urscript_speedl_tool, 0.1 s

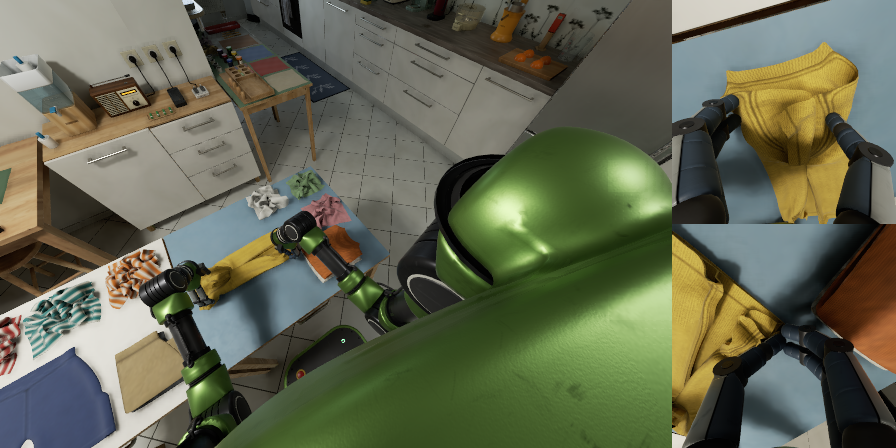R -173 782 355, 0 100 0, 98 0 -21, 0, tips 0 -6 144, 12 6 146, -12 6 146. L -452 786 230, 0 100 1, -30 -1 95, 96, tips 0 56 147, 12 -57 148, -12 -56 148. Base. Camera 1637, 0 85 53, 100 0 0

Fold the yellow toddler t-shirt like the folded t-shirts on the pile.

speedl(in_tool([-0.005, 0.001, -0.048, 0.00, 0.00, 0.00]), a=5) # right
rq_move(241) # right
set_thumb([0.000, 0.047, 0.007]) # right
set_index([0.000, -0.054, 0.004]) # right
set_middle([0.000, -0.043, 0.004]) # right
speedl(in_tool([-0.008, 0.007, -0.059, 0.01, 0.01, 0.07]), a=5) # left
rq_move(104) # left
set_thumb([0.000, -0.010, -0.009]) # left
set_index([0.000, 0.008, -0.010]) # left
set_middle([0.000, 0.008, -0.009]) # left
set_base([0.000, 0.000, 0.00])
